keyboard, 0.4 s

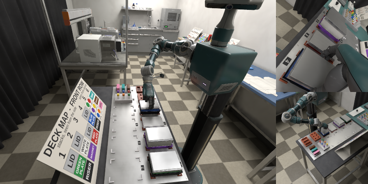R 109 552 705, 0 100 -1, 11 -1 -99, 80, tips 14 -2 125, 24 94 125, 7 94 125, -10 43 56, -22 42 51. Base. Camera 613, 3 55 84, 100 -5 0

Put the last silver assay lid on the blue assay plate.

> d1 f8 s2 e1 x14 thumb 1 -5 2 index -1 3 1 middle 1 2 0
